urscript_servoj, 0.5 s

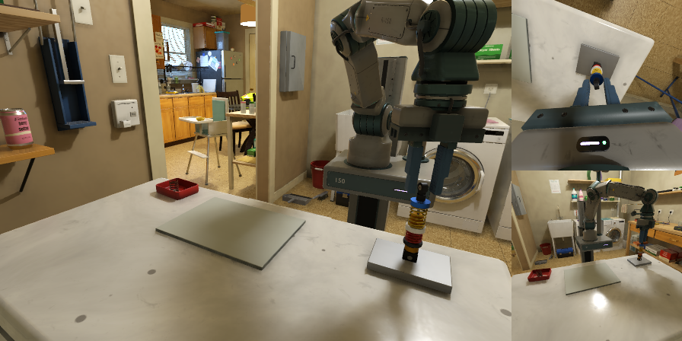R joints 11 46 49 72 -34 77 -164, 641 167 150, 0 0 -100, -36 93 0, 26. Torso joints 476. Camera 1136 150 307, -83 -48 -30, -50 87 0
servoj([0.1857, 0.7986, 0.8573, 1.2579, -0.5946, 1.3361, -2.8646])
rq_move(195)
set_torso([0.476])

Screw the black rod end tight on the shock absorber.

servoj([0.1902, 0.8017, 0.8666, 1.2595, -0.6005, 1.3381, -2.9162])
rq_move(255)
